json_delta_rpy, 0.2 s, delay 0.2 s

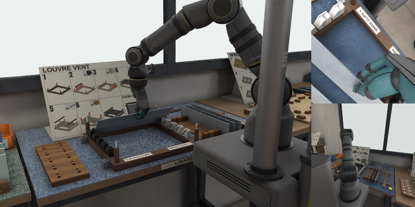R 432 236 109, 62 0 -78, -78 0 -62, 0, tips 13 34 104, 20 45 105, 6 45 105. Base. Camera -467 687 421, 83 -49 -26, -51 -86 -1

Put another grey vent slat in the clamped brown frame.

{"arm": {"position": {"x": 0.2, "y": 0.7, "z": -7.7}, "rotation": {"roll": 0.3, "pitch": -0.7, "yaw": -0.5}}}
